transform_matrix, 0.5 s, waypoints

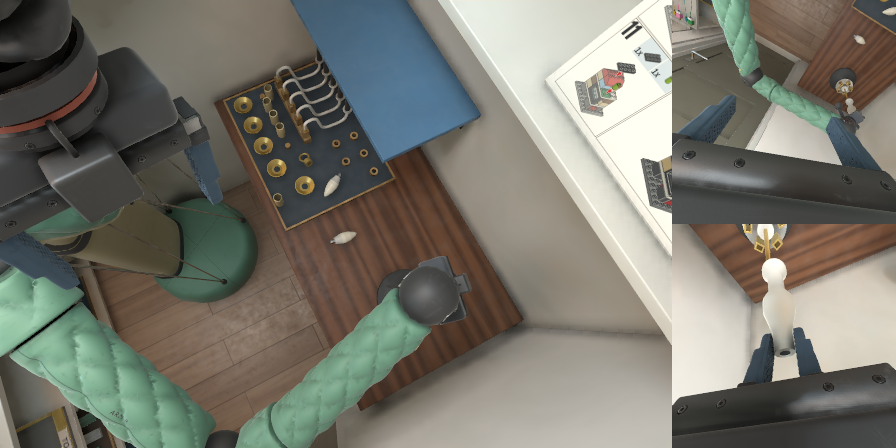R 858 -370 467, 49 9 -87, -17 99 0, 24. L 464 -317 933, -6 -28 -96, 83 51 -20, 110. Base. Camera 601 -400 1215, 5 24 -97, 99 -11 2
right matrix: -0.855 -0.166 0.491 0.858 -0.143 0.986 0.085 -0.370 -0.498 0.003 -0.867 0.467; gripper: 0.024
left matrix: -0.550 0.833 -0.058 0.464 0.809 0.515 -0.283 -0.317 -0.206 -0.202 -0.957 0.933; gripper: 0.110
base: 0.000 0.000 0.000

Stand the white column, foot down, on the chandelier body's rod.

right matrix: -0.855 -0.164 0.491 0.859 -0.142 0.986 0.083 -0.377 -0.498 0.001 -0.867 0.357; gripper: 0.014
